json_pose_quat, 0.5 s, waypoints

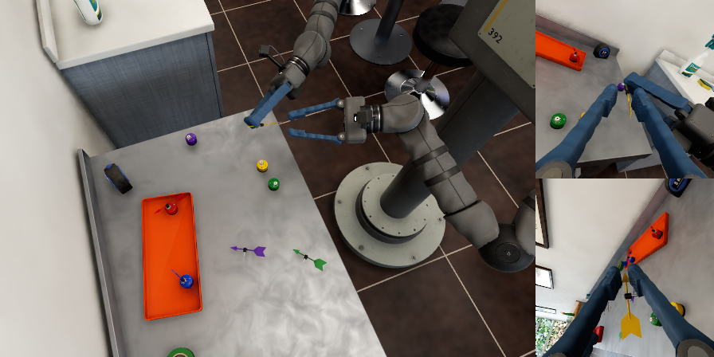R 623 -192 154, 89 42 -14, 13 -56 -82, 10. L 549 -123 181, 85 -49 -20, -40 -85 35, 22. Camera 828 273 884, -21 -38 -90, -89 45 1
{"right": {"position": [0.623, -0.192, 0.154], "rotation": [0.426, -0.730, 0.199, -0.496], "gripper": 0.010}, "left": {"position": [0.549, -0.123, 0.181], "rotation": [0.271, 0.774, -0.061, 0.569], "gripper": 0.022}}

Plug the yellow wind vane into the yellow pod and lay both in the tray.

{"right": {"position": [0.624, -0.187, 0.168], "rotation": [0.429, -0.701, 0.285, -0.493], "gripper": 0.008}, "left": {"position": [0.538, -0.142, 0.169], "rotation": [0.282, 0.819, -0.024, 0.499]}}
